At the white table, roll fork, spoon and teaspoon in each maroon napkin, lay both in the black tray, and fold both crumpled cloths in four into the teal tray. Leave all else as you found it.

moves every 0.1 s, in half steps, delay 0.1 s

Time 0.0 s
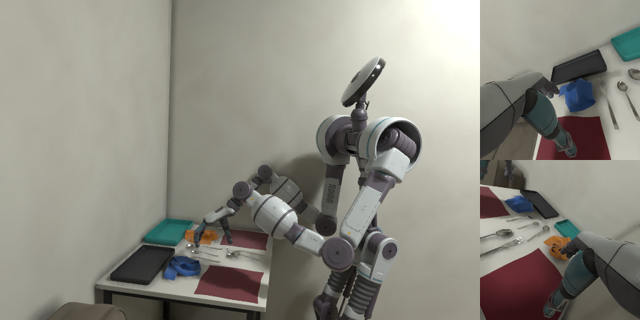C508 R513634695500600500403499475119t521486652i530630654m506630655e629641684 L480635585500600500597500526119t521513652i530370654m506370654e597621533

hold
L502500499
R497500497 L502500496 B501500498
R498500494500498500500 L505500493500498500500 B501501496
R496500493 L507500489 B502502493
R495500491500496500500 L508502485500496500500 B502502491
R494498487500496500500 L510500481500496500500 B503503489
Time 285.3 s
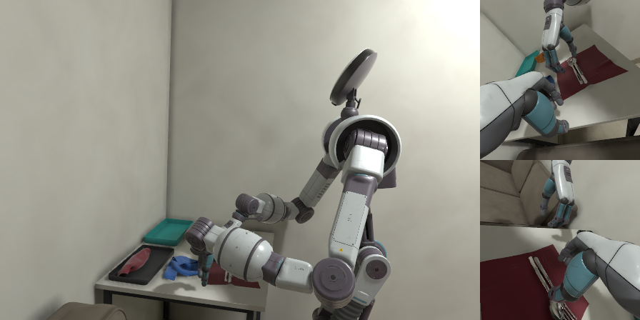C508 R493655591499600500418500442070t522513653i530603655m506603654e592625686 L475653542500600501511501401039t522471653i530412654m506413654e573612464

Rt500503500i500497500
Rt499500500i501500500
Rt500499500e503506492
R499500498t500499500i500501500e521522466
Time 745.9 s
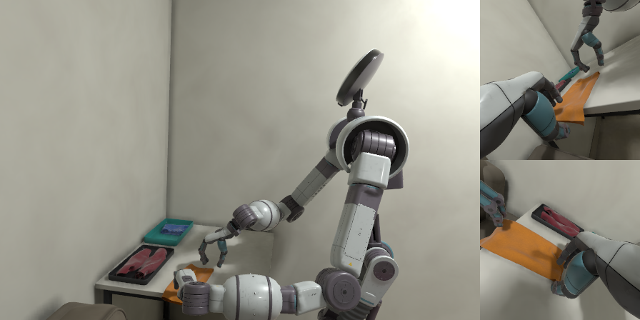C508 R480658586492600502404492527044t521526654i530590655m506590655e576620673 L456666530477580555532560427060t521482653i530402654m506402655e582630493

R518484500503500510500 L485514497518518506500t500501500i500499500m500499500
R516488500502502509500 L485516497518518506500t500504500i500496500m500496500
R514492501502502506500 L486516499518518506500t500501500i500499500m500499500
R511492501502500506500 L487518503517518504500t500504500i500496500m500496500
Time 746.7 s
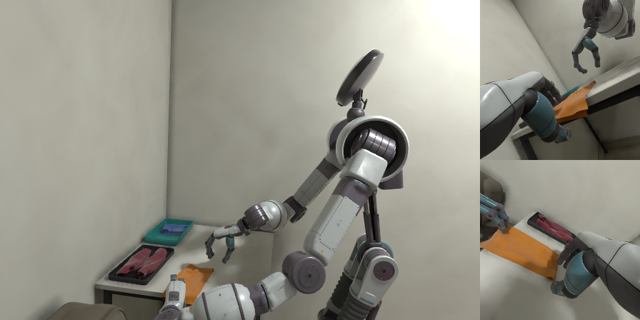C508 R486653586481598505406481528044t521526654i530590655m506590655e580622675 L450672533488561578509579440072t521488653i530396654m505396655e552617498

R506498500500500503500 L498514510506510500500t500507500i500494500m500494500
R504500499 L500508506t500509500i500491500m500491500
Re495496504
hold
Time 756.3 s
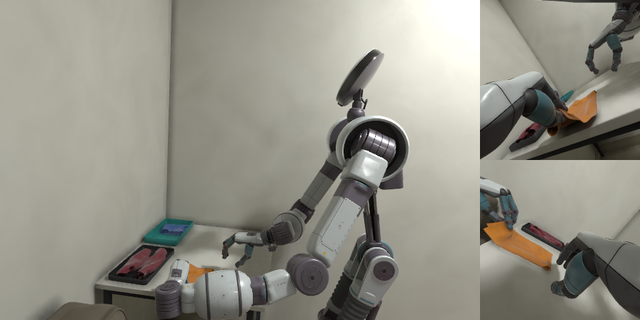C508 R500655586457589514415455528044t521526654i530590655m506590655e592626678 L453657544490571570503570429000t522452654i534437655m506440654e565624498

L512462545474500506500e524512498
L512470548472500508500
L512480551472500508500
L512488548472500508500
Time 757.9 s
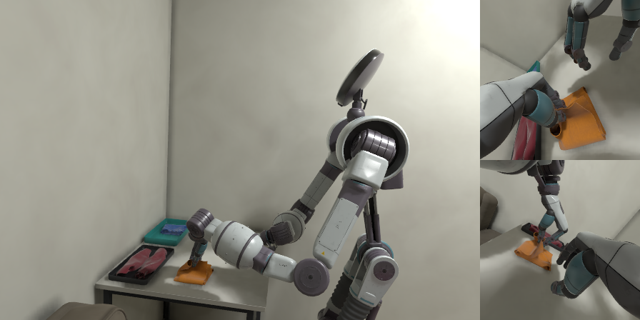C508 R500655586457589514415454528044t521526654i530590655m506590655e592626678 L461656580473596501496500400000t522452654i534437655m506440654e567627503

L506512519490500503500
L505508515491500502500
hold
L500502503
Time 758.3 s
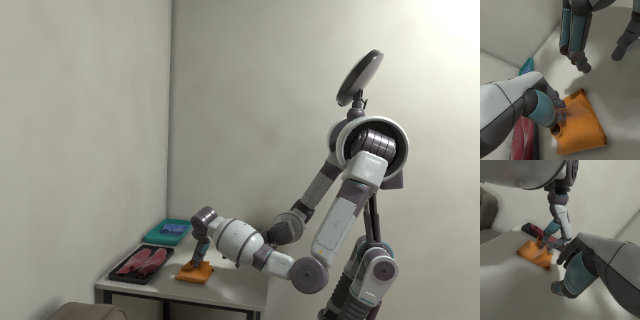C508 R501655586457589514415454528044t521526654i530590655m506590655e592626678 L462658583471596494496492400000t522452654i534437655m507440654e566627505

hold
hold
hold
L501504504498500501500
L503510510496500501500
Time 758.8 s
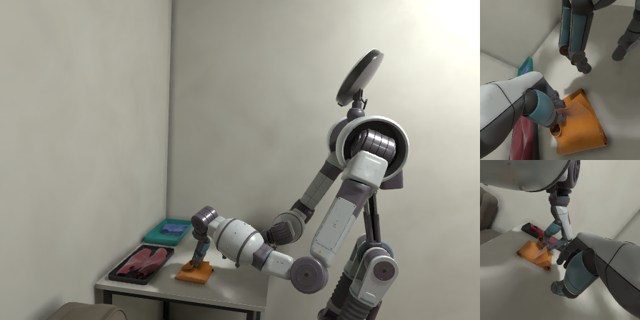C508 R500655586457589514415455528044t521526654i530590655m506590655e592626678 L462658583471596494497492400000t522452654i534437655m507440654e566627505

L503516513493500501500
L502518512491500502500
L502518509491500502500
L502516506494500502500
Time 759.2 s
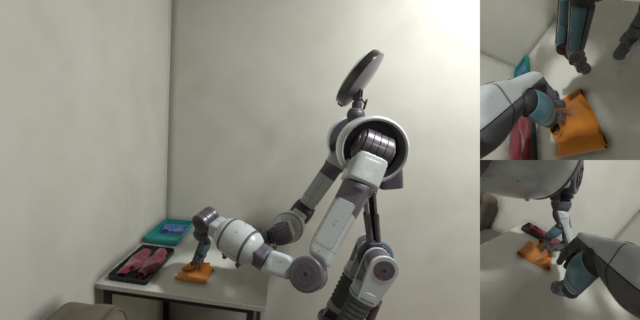C508 R500655586457589514415455528044t521526654i530590655m506590655e592626678 L462662586470595489497487401000t522451654i534437655m507440654e566628507

L501510502496500501500
L501508502
hold
hold
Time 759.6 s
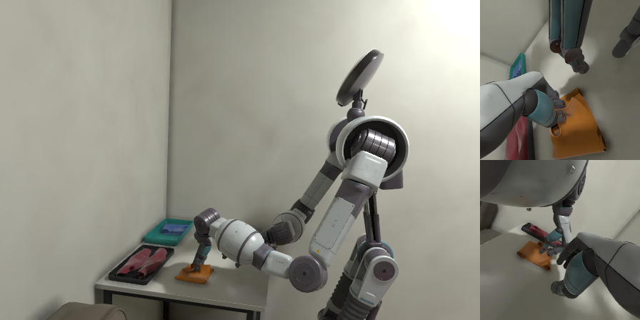C508 R500655586457589514415455528044t521526654i530590655m506590655e592626678 L462664586470594486497484401000t522451654i534437655m507440654e566628507

hold
L500502503t502476491i495515494m500506497
L501502507t501484495i496509496m500502498
L499502508t500497498i497498499m499494500
L501500507504500499500t500497500i499496501m500495501
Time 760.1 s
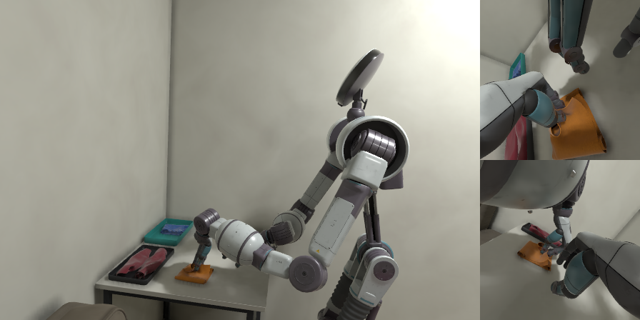C508 R501655586457589514415455528044t521526654i530590655m506590655e592626678 L462664587470594486497484401000t521452654i531436655m506438654e566628508

L500500506509500498500t501500499i499494499m500493500
L500500506509500498500t502497499i499495498m500497500
L500500506512500498500t502501499i499493497m500495500
L501500507512500498500t502500499i500495498m500499500
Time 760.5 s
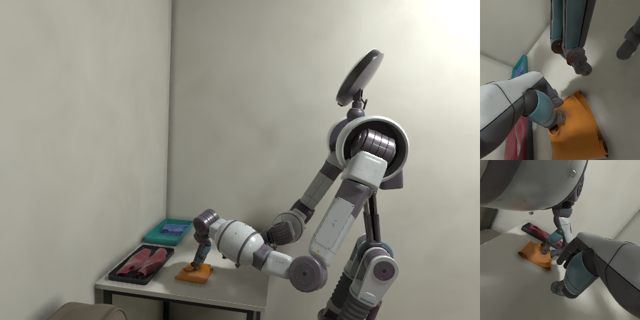C508 R501655586457589514415455528044t521526654i530590655m506590655e592626678 L462664589471595491497490401000t521451653i530432654m506432654e567628509

L500500506513500497500t501504500i500493499m500497500
L500496506513500497500t500505500i500498501m500497500
L501496504515500495500t499508501i500497502m500494500
L500496506515500495500t499505500
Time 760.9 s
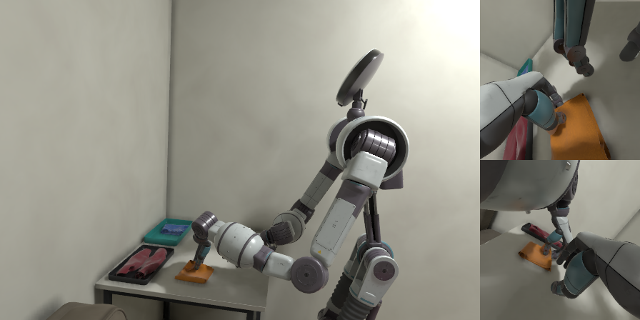C508 R500655586457589514415455528044t521526654i530590655m506590655e592626678 L463664590473596500496499400008t522455653i529425653m506429654e568629509

L500498506514500498500t500506500i500496501m500494500
L500498506514500498500t500501500i500499500m500498500
L500498503515500495500t500504500i500497500m500496500
L500494503515500495500t500506500i500494500m500494500
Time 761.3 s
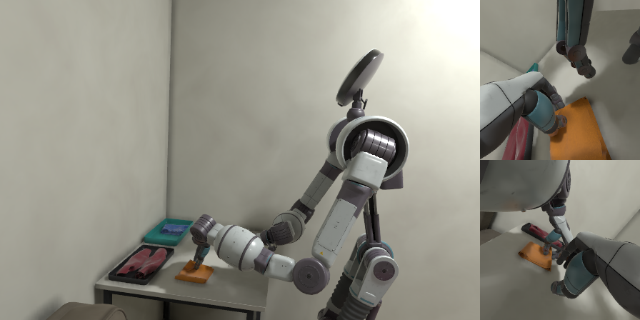C508 R501655586457589514415455528044t521526654i530590655m506590655e592626678 L462663592475596510497510401018t521461653i530423655m506423654e569630509

L500496500512500498500t500510500i500491500m500491500
L499498498509500498500t500511500i500489500m500489500
Lt500512500i500489500m500489500
L500500500503500500500t500510500i500490500m500490500
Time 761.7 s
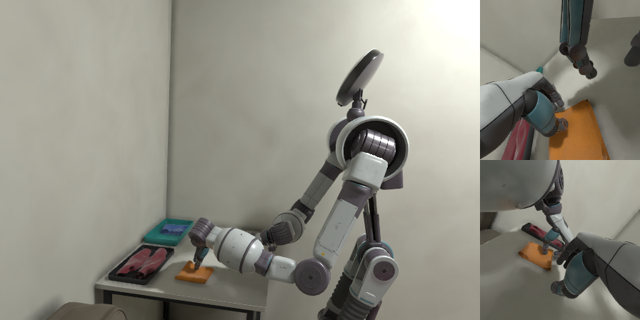C508 R501655586457589514415455528044t521526654i530590655m506590655e592626678 L462662592477596518497517402038t521471653i530413655m506413654e570630509

hold
L500500500
hold
hold
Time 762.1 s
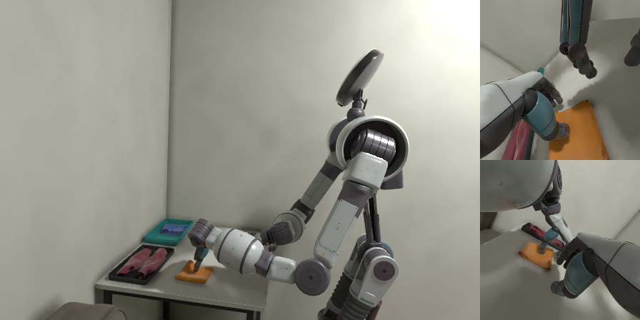C508 R501655586457589514415455528044t521526654i530590655m506590655e592626678 L462662592477596518497518402054t521479653i530405655m506405654e570630509

L499496496504500499500
L498490491509500498500
L495490485512500495500
L493492482513500494500
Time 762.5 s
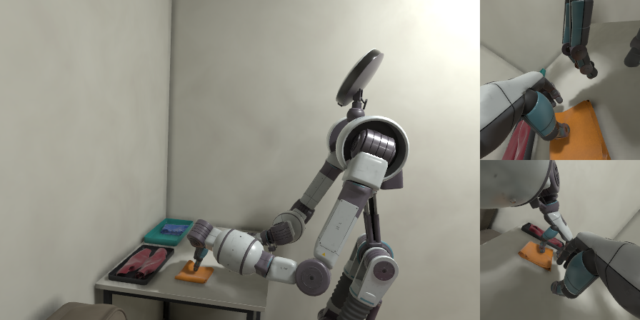C508 R501655586457589514415455528044t521526654i530590655m506590655e592626678 L462661590478595523497523403054t521479653i530405655m506405654e571630509

L490496479517498489500
L489498478515496484500
L491504484511496485500
L494504490506498492500
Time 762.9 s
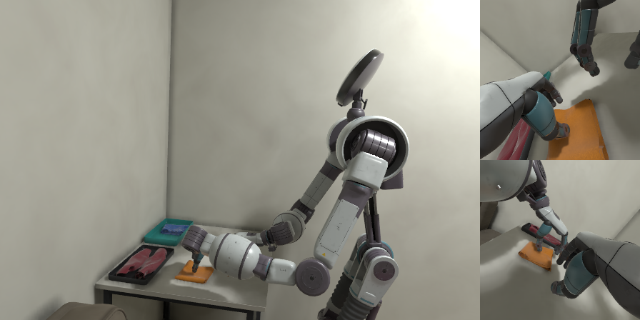C508 R500655586457589514415455528044t521526654i530590655m506590655e592626678 L460660587486594532501533406054t521479653i530405655m506405654e569630508

L499506496502498496500
L500506497
L502510499500500500500
L500512500
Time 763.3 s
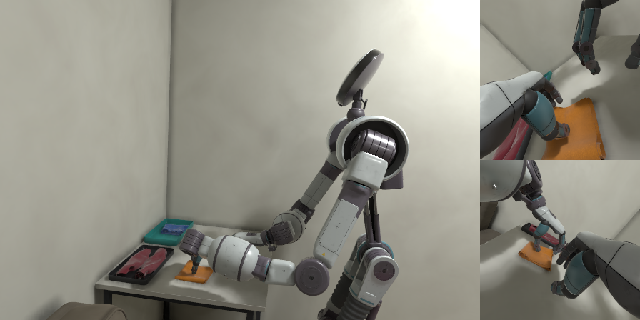C508 R501655586457589514415455528044t521526654i530590655m506590655e592626678 L460662586488593533503534406054t521479653i530405655m506405654e569630509

L500510500
L500506500
hold
L500502500
Lt501501500
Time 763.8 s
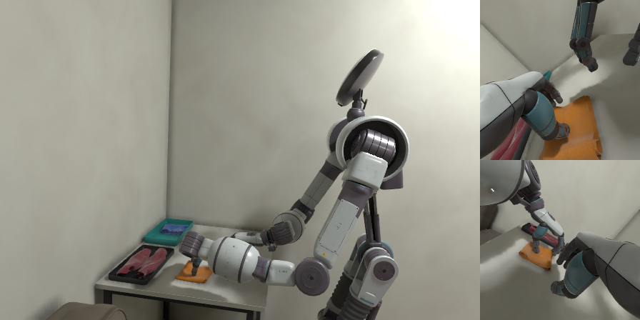C508 R501655586457589514415455528044t521526654i530590655m506590655e592626678 L460663586487593533502534406054t521479653i530405655m506405654e569630509

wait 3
L500502500
L500504500t500502500
hold
L499504498t501502501
L499504496
L498504491t501503501
L497504487
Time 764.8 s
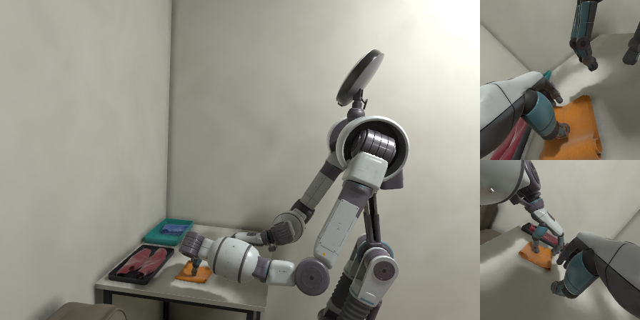C508 R501655586457589514415455528044t521526654i530590655m506590655e592626678 L460663585487594533502534406052t522477653i530405655m506405654e569629508

L496504483e502500499
L495504478t500506500
L496504477
L495504475t500506500
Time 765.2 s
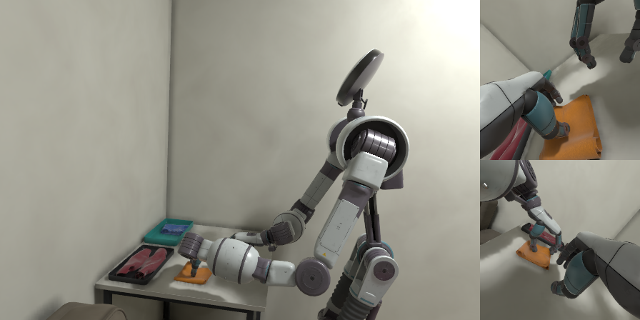C508 R501655586457589514415455528044t521526654i530590655m506590655e592626678 L459663581487593533502534406054t522478653i530405655m506405654e569629507

L497504479t500506500
L497504481
hold
hold
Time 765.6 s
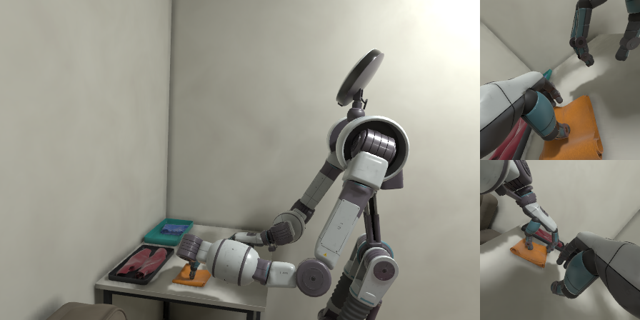C508 R501655586457589514415455528044t521526654i530590655m506590655e592626678 L459663578487593533502534406055t522480653i530405655m506405654e569629505

hold
L498504491
L496504483t500504501
L495504473
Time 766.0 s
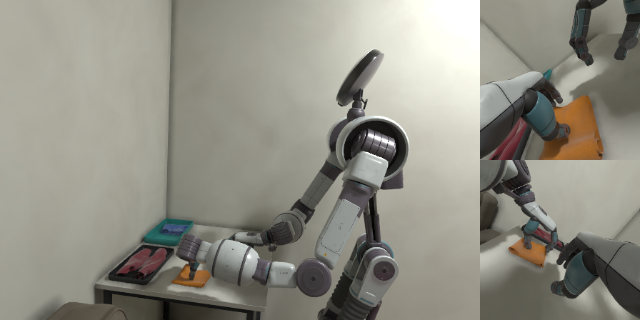C508 R501655586457589514415455528044t521526654i530590655m506590655e592626678 L459663577487594533502534406056t521480653i530405655m506405654e569628504

L495504470502500499500
L496504467
L494504465
L494504465
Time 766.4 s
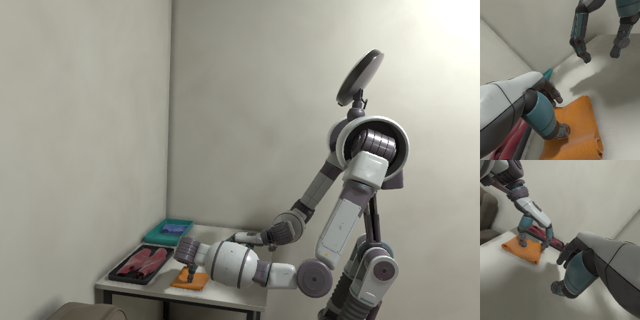C508 R501655586457589514415455528044t521526654i530590655m506590655e592626678 L458663570488593533503534406055t521480654i530405655m506405654e569627501

L496504467e501498492
L496504467
L496504467
L494504465
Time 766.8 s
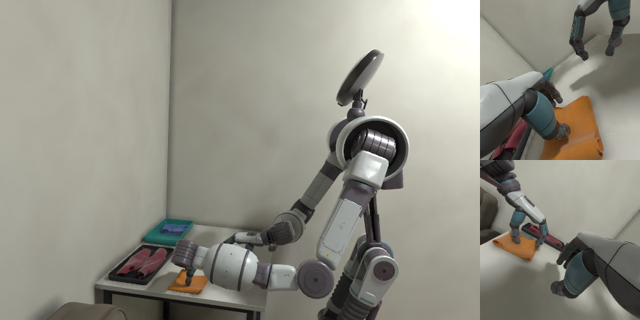C508 R501655586457589514415455528044t521526654i530590655m506590655e592626678 L457663564488593533503534406056t521480654i530405655m506405654e569627499

L494504468t500503500
L494504468
L497504471
L496504477
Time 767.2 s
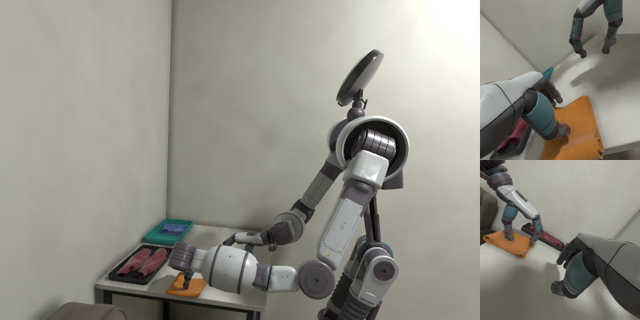C508 R501655586457589514415455528044t521526654i530590655m506590655e592626678 L456663558488593533503534406055t521480654i530405655m506405654e568625496

L499504483
L498504488t500503499
hold
hold
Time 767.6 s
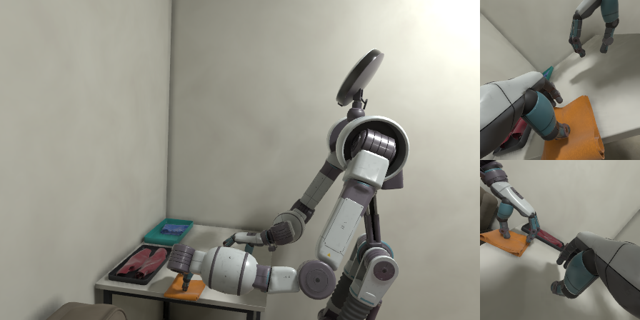C508 R501655586457589514415455528044t521526654i530590655m506590655e592626678 L456663555488593533502534406055t521480653i530405655m506405654e568625495

hold
R506502500501502502500 L499502496t500503501
R511502501501502504500 L498502491
R517502501502502506500 L497496487503500500500
R521502503504504507500 L497488484504500499500i500499500m500499500
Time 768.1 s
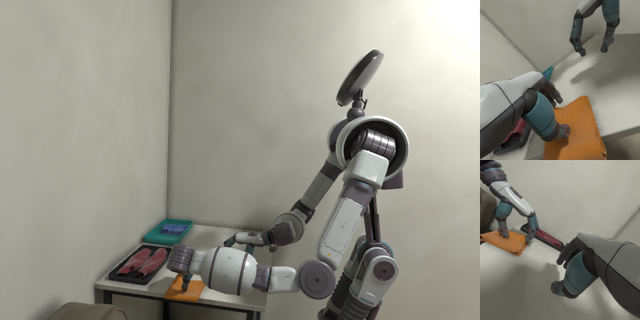C508 R502655587455588515417453528044t521526654i530590655m506590655e593627678 L455663555488593533502534406056t521480653i530405655m506405654e568625494

R524504503504504507500 L496476480509500498500
R524504503502504509500 L496464477510500497500i500498500m500497500e493496495
R521502503502504509500 L496464467515500495500i500498500m500498500e495494494
R522504505504504507500 L495472457517500496500i500498500m500498500e494492492
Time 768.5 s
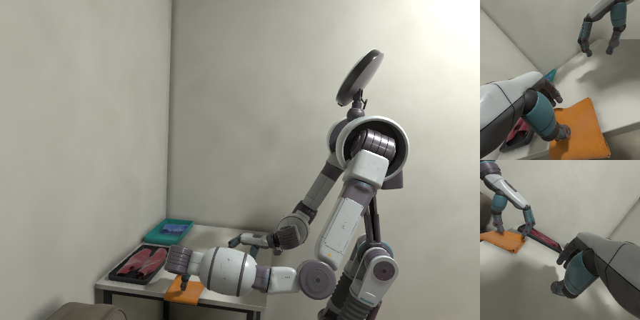C508 R506655587450585518420447529044t521526654i530590655m506590655e597628678 L455657550489591539503540408060t521483653i530403655m506403654e567624493

R521504503504504507500 L492482447520500496500t500501500i500497500m500498500
R523506502504504507500e508502501 L492492444520500496500i500498500
R521504503503504510500 L492504444523498496500t500503500i500496500m500496500
R520502504503504510500 L493514446524498498500t500501500i500499500m500499500
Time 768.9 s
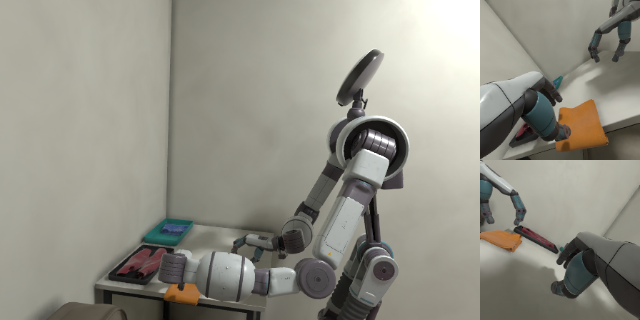C508 R511656588446582521424442530044t521526654i530590655m506590655e599629678 L453654540491585552504553415063t521483653i530401655m506400654e565622490

R520504504504502507500 L495528454524498498500t500504500i500496500m500496500
R520504504504502507500 L494536465524498498500t500501500i500499500m500499500
R520506504504504507500 L499548483524500498500t500505500i500496500m500496500
R521506503502504506500e529514491 L500554497524500498500t500501500i500499500m500499500
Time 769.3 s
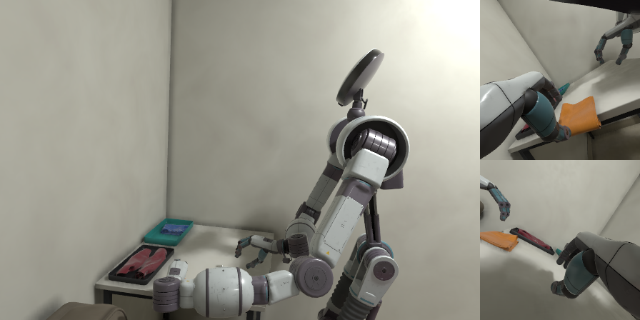C508 R515656589442577524429437530044t521526654i530590655m506590655e602630678 L452659532492574567506567426069t521486653i530397655m506397654e561620492

R520502504502504506500e538516489 L502552509523500499500t500505500i500496500m500496500
R520504504504504507500e538516489 L502546514521500500500t500504500i500496500m500496500
R520502504505504509500e535512489 L503528521i500496500m500496500
R520506504504504507500e533510490 L505518527503500500500
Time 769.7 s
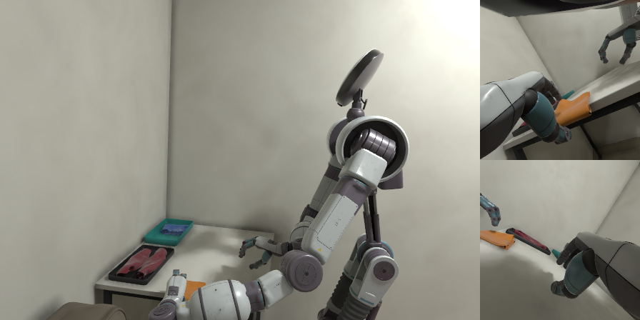C508 R519657590439574528433433531044t521526654i530590655m506590655e609633676 L452669534492561578506579439077t521491653i530393655m506393654e554618497

R518504506504504507500e525506495 L507508533
R517504504502504506500e517504496 L507504536
R513504502502502506500e519506494 L506504535
R510502502e522506495 L502502527
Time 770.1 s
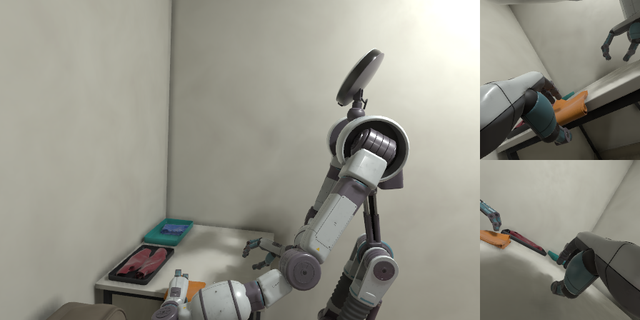C508 R522657591436570531437429531044t521526654i530590655m506590655e614634675 L454670542492562578506579439079t521492653i530392655m506392654e557621501

Re517506496 L502502514
hold
hold
hold
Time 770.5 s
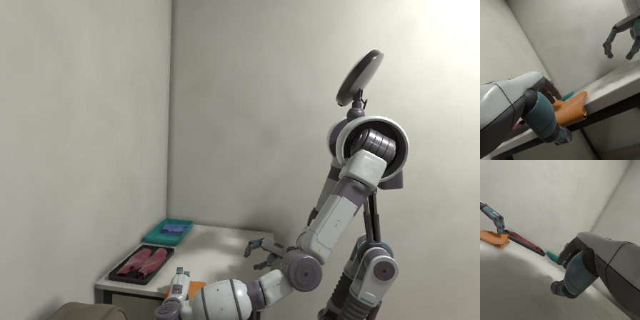C508 R523658592435570531438428531044t521526654i530590655m506590655e616635675 L454670544492562578506579439079t521492653i530392655m506392654e558622501

L500498497
L500494497t500499500i500501500m500502500
L500488494t501498500m500501500
L499486493t501493500i500504500m500502500
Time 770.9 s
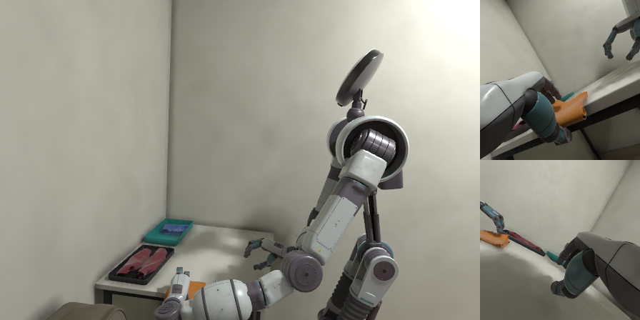C508 R523658592435570531437428531044t521526654i530590655m506590655e616635675 L454669543492562578506579439078t521491653i530393655m506393654e558622501

L499482493t500498500i500503500m500502500
L500480494t500496500i500505500m500505500
L500478494t500497500i500505500m500505500
L500478494i500505500m500505500
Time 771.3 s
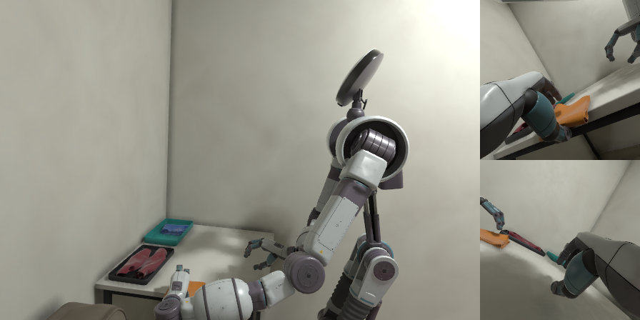C508 R523658592435570531437428531044t521526654i530590655m506590655e616635675 L454665542492562578506579438069t522486653i530398655m506397654e560622499

L500480497t500497500i500505500m500505500e505502503
L500484500t500497500i500505500m500505500
L501486504t500496500m500504500
R500502500 L503490503t500496500i500503500m500503500
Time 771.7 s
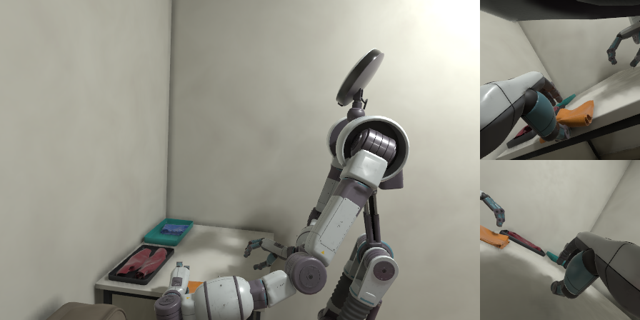C508 R523658592435570531437428531044t521526654i530590655m506590655e616635675 L454661542492562578506579439060t522483653i530404655m506403654e561623500

L503492503t500499500i500501500m500501500
L500494503t500495500i500505500m500502500
Lt500499500i500501500m500501500
Lt500498500i500502500
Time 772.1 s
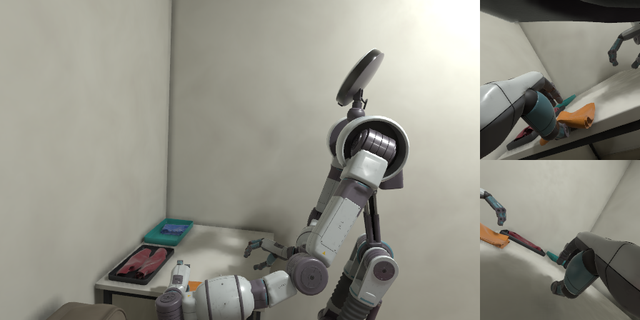C508 R523658592435570531437428531044t521526654i530590655m506590655e616635675 L454660542492562578506579439054t522479654i530406655m506405654e562623500

Li500498500
hold
Lt500498500i500501500m500501500
L502502499
L500504497t500493499i500505499m500502500
L500504497t500497500i500503500m500502500
L500504497t500495500i500504500m500505500
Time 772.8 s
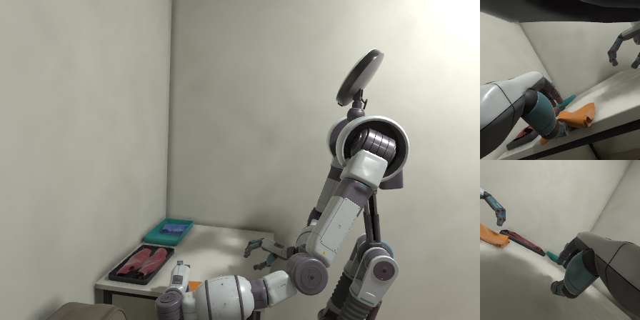C508 R523658592435570531437428531044t521526654i530590655m506590655e616635675 L454661542492562578506579439048t522475653i530409654m506406654e562623500

L502504496t499497500i500504500
L502504496t499496500i500505500m500505500
L500504497t500496500i500505500m500505500
L500506497t500496500i500504500m500505500
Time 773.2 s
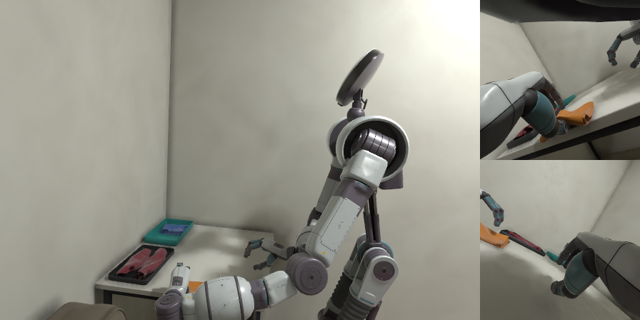C508 R523658592435570531437428531044t521526654i530590655m506590655e616635675 L455661541492562578506579439039t521471653i530414654m506412654e562623499

L499506496t500496500i500504500m500505500
Lt500496500i500505500m500505500
L500504497t500496500m500505500
L502504496t500495500i500505500m500505500
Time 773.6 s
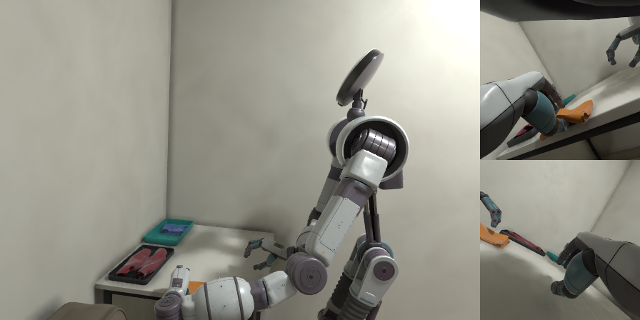C508 R523658592435570531437428531044t521526654i530590655m506590655e616635675 L454663540492562578506579439027t522466653i530420655m506419654e561623499

L502504496t500495500i500505500m500505500
L500504497t500495500i500505500m500505500
L500506497t500495500i500505500m500505500
L500504497t500495500i500505500m500505500
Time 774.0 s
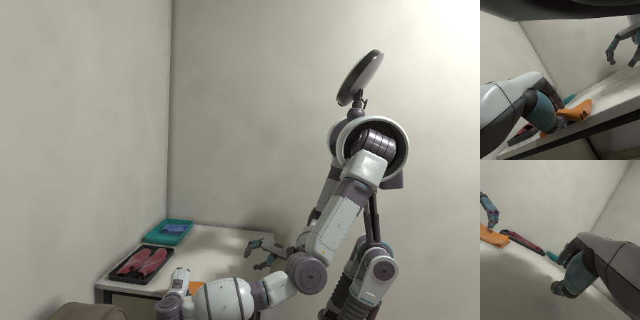C508 R523658592435570531437428531044t521526654i530590655m506590655e616635675 L455663540492562578506579439017t522462653i530425655m506424654e561622499

L502504496t500495500i500505500m500505500
L500504497t500495500m500504500
L500504497t500495500i500505500m500505500
Lt500495500i500505500m500505500
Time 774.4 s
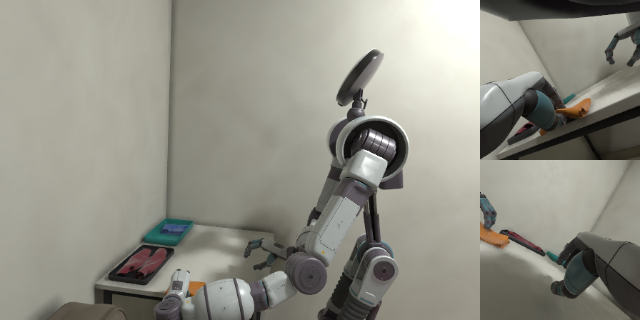C508 R523658592435570531437428531044t521526654i530590655m506590655e616635675 L455664539492562578506579439006t522456654i530430655m506430654e560622498

Lt500495500i500505500m500505500
Lt499494500i500506500m500505500
Lt500493499i500507499m500506500
Lt500495498m500503499
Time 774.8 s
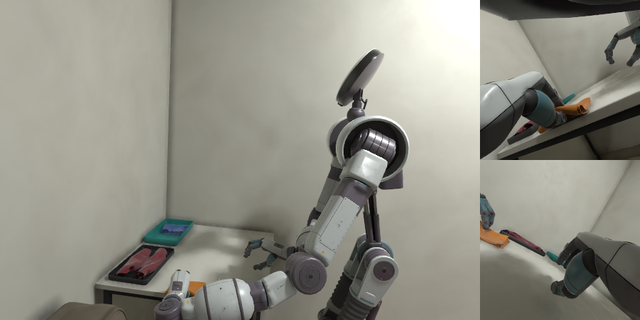C508 R523658592435570531437428531044t521526654i530590655m506590655e616635675 L455664539492562578506579439000t522454655i530433656m506434655e560622498

Lt501484495i500511496m500505497
Lt502474492i499516494m500507496
Lt503468489i499519492m501509496
hold
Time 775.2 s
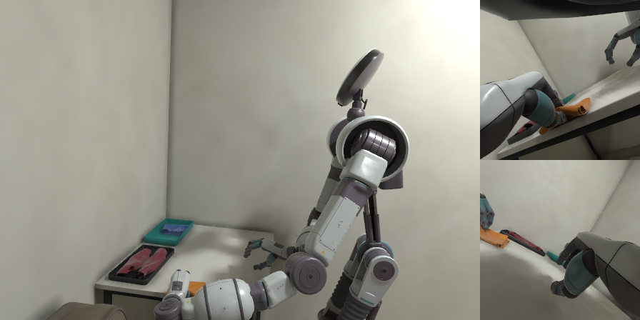C508 R523658592435570531437428531044t521526654i530590655m506590655e616635675 L455664539492562578506579439000t522453655i530434656m505436654e560622498

hold
hold
hold
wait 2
L500488503493500501500
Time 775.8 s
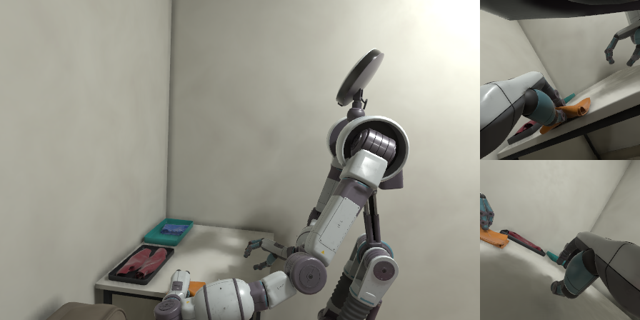C508 R523658592435570531437428531044t521526654i530590655m506590655e616635675 L455664539492562578506579439000t523452655i534435656m506437655e560622498

L501474507486500502500
L500458513479500503500
L503454516474500504500
L501450520473500505500e524508485
